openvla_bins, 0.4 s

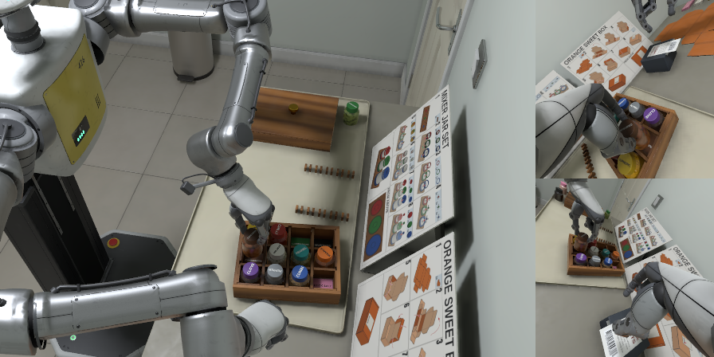R -18 294 941, -1 65 76, 70 -54 47, 32, tips 13 17 134, 16 84 135, 7 47 80, -11 44 72. L -33 129 1174, 4 68 73, -81 -41 42, 19, tips 14 -24 134, 17 -70 135, 7 -49 67, -11 -47 60. Base. Camera 1099, 0 -65 -76

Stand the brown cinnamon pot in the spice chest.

128 128 128 128 128 128 77 128 128 128 128 128 128 128 128 128 128 128 128 128 131 131 128 127 129 9 128 128 128 128 128 128 128 128 128 128 128 128 128 128 128
